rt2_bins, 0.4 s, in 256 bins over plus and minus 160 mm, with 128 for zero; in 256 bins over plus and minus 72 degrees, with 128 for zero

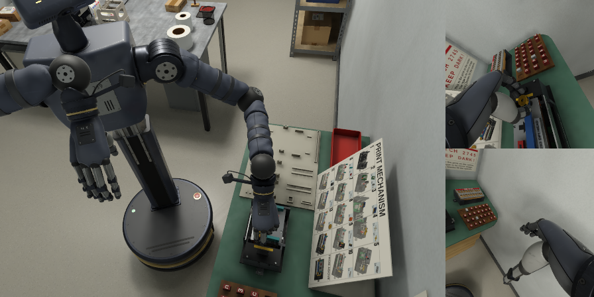R 435 74 476, 0 0 -100, 100 0 0, 96, tips 15 -12 123, 21 106 124, 4 106 125, -13 107 122, -28 104 102. L 506 392 120, 5 -1 -100, -97 23 -5, 28, tips 22 -26 124, 22 -70 127, 5 -67 125, -9 -41 56, -22 -41 51. Base. Camera 861 270 1020, -61 7 -79, 22 97 -8

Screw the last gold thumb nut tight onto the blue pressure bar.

0 128 128 128 128 128 128 0 128 128 128 128 128 128 128 128 128 128 128 128 128 128 128 123 128 149 128 129 125 92 126 134 129 128 123 127 128 121 129 127 128 133 128 128 130 128 128 128
